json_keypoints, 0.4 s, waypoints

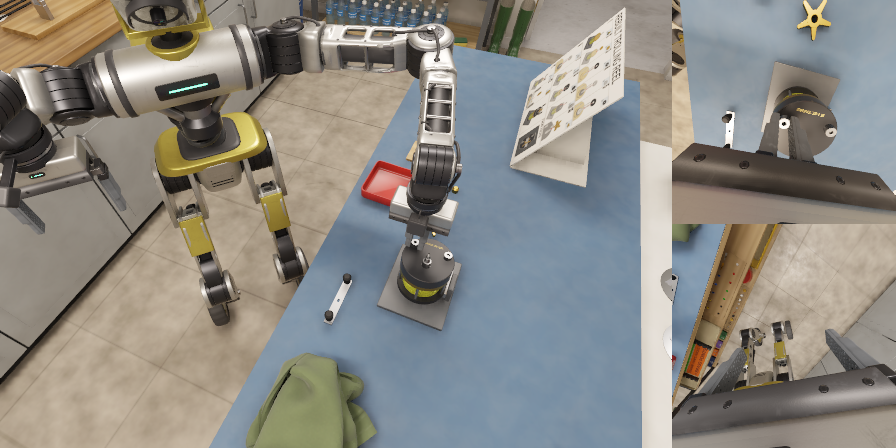R 344 -211 309, 0 0 -100, 0 -100 0, 110. L 483 327 127, 0 0 -100, 70 72 0, 14. Base. Camera 862 25 793, -57 21 -79, 36 93 -2
{"right": {"points": [343.8, -211.1, 428.9, 343.7, -146.1, 308.9, 343.8, -276.1, 308.9]}, "left": {"points": [483.0, 327.7, 246.6, 494.9, 339.6, 126.6, 471.3, 315.3, 126.6]}, "base": [0.0, 0.0, 0.000]}

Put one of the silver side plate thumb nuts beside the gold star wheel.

{"left": {"points": [479.2, 331.6, 294.1, 490.1, 341.1, 174.1, 468.9, 321.5, 174.1]}, "base": [0.1, -0.1, 0.000]}
